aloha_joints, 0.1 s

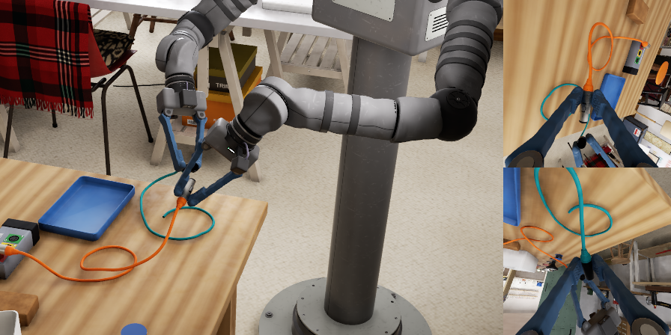R joints 39 30 -47 98 -141 66 132, 611 -23 871, 42 63 -66, -91 34 -25, 17. L joints 59 30 -64 83 80 -68 -75, 693 74 881, 44 -43 -79, 49 -62 61, 17. Camera 1504 1046 1689, -61 -60 -51, -72 70 4
[1.037, 0.521, -1.114, 1.453, 1.400, -1.190, -1.312, 0.14, 0.686, 0.516, -0.828, 1.717, -2.454, 1.145, 2.298, 0.14]

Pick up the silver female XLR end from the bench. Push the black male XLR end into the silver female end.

[1.024, 0.533, -1.092, 1.452, 1.453, -1.162, -1.342, 0.00, 0.683, 0.517, -0.825, 1.719, -2.452, 1.136, 2.290, 0.00]
